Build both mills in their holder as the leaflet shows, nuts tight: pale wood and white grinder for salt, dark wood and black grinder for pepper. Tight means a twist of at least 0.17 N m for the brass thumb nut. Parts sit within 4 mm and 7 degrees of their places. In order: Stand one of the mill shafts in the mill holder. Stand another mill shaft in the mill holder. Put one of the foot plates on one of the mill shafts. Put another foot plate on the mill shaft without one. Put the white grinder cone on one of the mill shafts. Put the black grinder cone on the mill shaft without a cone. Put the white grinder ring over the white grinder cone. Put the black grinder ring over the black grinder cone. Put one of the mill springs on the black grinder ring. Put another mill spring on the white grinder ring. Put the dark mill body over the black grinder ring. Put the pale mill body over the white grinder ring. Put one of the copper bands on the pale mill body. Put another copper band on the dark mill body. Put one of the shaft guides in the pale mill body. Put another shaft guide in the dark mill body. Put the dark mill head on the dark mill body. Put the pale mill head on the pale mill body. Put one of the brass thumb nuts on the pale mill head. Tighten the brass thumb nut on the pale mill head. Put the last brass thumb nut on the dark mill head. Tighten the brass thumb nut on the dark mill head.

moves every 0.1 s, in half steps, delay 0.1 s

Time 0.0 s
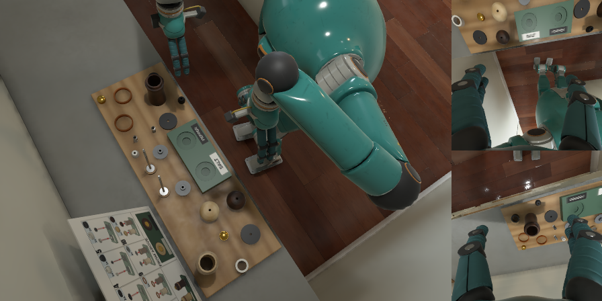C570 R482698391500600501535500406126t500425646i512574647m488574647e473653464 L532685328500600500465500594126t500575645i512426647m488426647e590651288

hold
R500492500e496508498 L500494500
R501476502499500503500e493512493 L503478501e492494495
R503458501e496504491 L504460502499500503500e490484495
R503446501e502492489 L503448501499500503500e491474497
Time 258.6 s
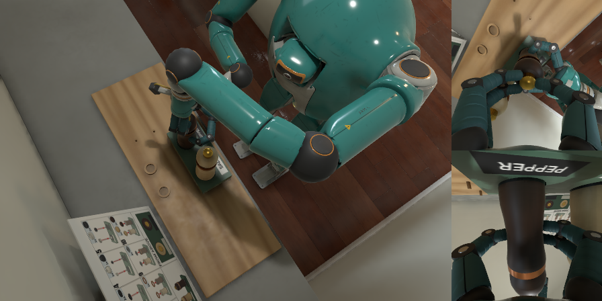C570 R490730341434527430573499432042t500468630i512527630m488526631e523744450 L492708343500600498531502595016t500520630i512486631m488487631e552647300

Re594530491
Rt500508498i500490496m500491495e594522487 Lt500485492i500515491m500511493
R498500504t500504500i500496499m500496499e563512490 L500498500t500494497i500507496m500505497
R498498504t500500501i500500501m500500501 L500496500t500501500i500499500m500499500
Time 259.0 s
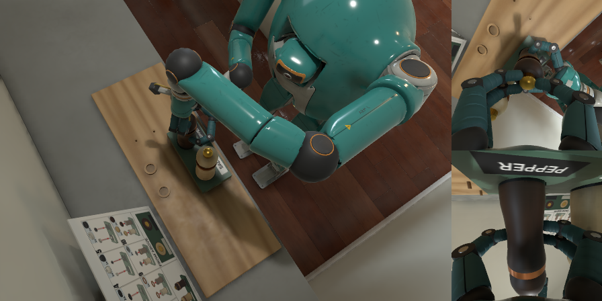C570 R491730341434527430573499431042t500468630i512527630m488527630e541748447 L492708343500600498531502595016t500520630i512486631m488487631e552647300

R498498504t500498503i500501500m500501500 Lt500502500i500498500m500498500
Rt500497504i500502499m500502499 Lt500503500i500497500m500497500
Rt500496506i500503501m500503499 Lt500504500i500496500m500496500
R499500503t500491511i500508511m500510510 L502498499t500509499i500488499m500488500
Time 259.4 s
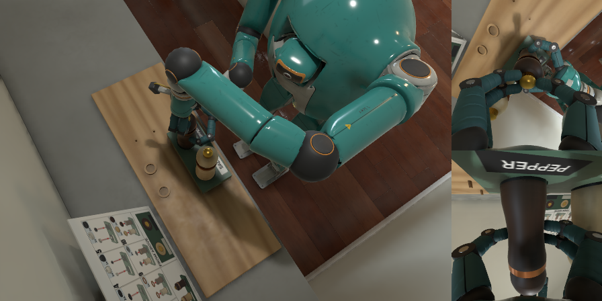C570 R490729341434527430573500431047t500466633i512530631m488530631e541748447 L492708343500600498532502595020t500522630i512484632m488485631e552647300

R509498511t500493507i500508512m500510512 L509492496t500513503i500481503m500481504
R522496524t500496503i500505508m500506509 L520480494t500514508i500481507m500481507
R533490543500494500500t500499500i500503503m500503503 L533464488m500487507
R538482559502484499500 L542450484
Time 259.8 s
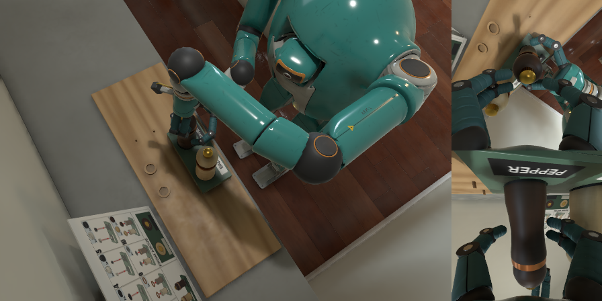C570 R492729344434527430573500432065t500458642i512539642m488540642e543749450 L494706342500600498532501595049t500535633i512468635m488468635e553645298

R516478576503474498500t500500499 L549444480t500501501
R484476585503468498500 L551446472
R463478582503468498500e403440630 L549452458
R455480574505468497500e440440613 L548458445
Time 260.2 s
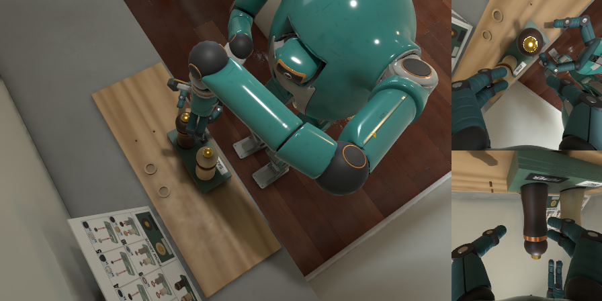C570 R496725360447529420583500445066t500458642i512541643m488541642e533744471 L505694337500600498532502595060t500539638i512462638m488462639e562639291

R462482573506468498500e473440601 L549464437
R475480579504468499500e474418615 L550466430
R489484579503470498500e467392622 L549470425
R503488560501478497500e475398597 L548470423
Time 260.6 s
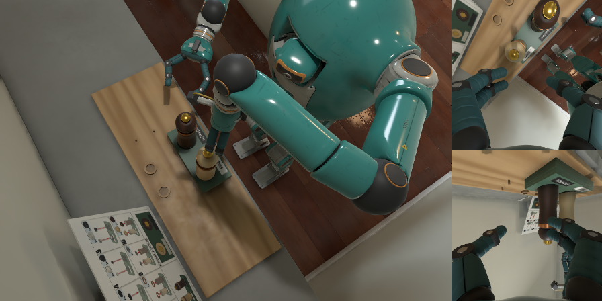C570 R488721376468533411594501467066t500458641i512541643m488541642e523729496 L516686324500600499532501595060t500539637i512462638m488462639e576636282

R511494538502486499500e487424561 L546472424
R510498515500492500500 L536478441
L524486463
L511496483
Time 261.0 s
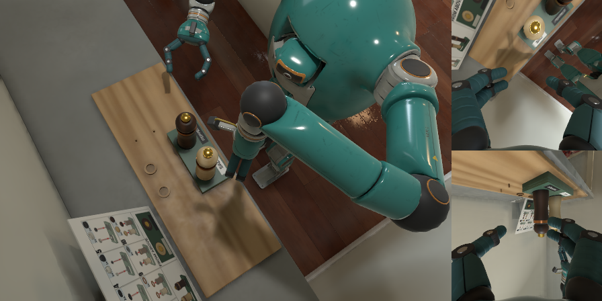C570 R489719386479534408598501478066t500458641i512541643m488541642e519712511 L525680309500600499532501595060t500539637i512462638m488462639e590635276

R498500501
hold
hold
hold
